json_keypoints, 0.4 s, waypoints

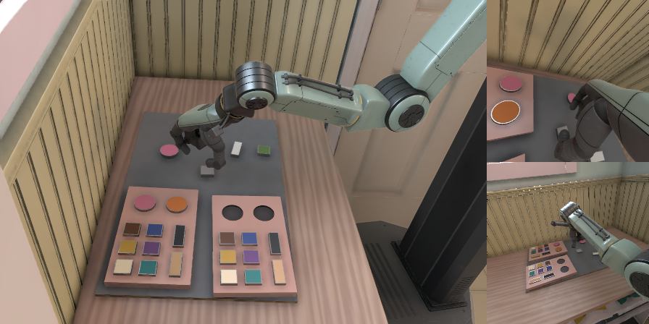R 671 -27 56, -3 2 -100, 66 -75 -4, 31, tips 21 22 131, 21 91 132, 8 52 89, -14 49 79. Camera 782 713 706, -21 -73 -65, -98 20 9
{"arm": {"points": [674.7, -30.3, 175.9, 654.0, -8.3, 57.1, 687.3, -46.5, 55.0], "thumb": [21.2, 21.6, 130.8], "index": [21.4, 90.9, 132.3], "middle": [8.3, 52.1, 89.3], "ring": [-13.8, 48.6, 79.5]}}

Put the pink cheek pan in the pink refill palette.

{"arm": {"points": [726.3, -113.7, 157.8, 715.0, -90.5, 37.9, 736.8, -136.8, 37.8], "thumb": [21.3, 21.5, 130.8], "index": [21.6, 91.2, 132.2], "middle": [8.3, 52.1, 89.4], "ring": [-13.8, 48.6, 79.6]}}
